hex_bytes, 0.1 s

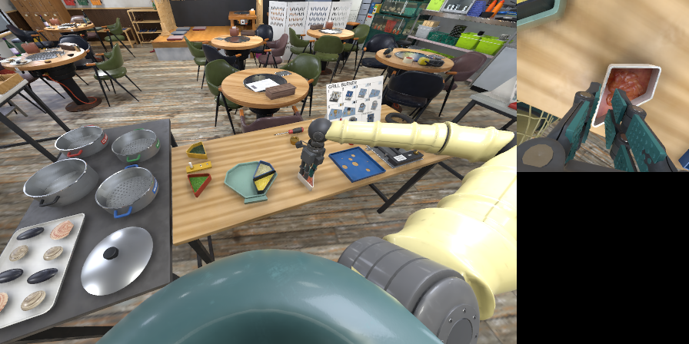R 223 602 524, -1 100 -1, 88 1 48, 18. Camera 684, 0 75 66, 100 0 0

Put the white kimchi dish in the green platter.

7FC7FC7FE800800800D6D
